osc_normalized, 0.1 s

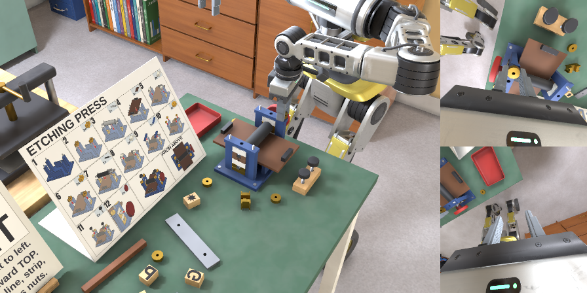R 323 -209 1141, 0 0 -100, -1 -100 0, 48. L 342 110 972, 0 0 -100, 93 37 0, 23. Base. Camera 1111 743 1761, -48 -55 -68, -75 66 0

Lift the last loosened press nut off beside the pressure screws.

[0.000, 0.000, 0.000, 0.000, 0.000, 0.000, 0.13, 0.000, 0.000, 0.000, 0.000, 0.000, 0.358, 1.00, 0.000, 0.000, 0.000]
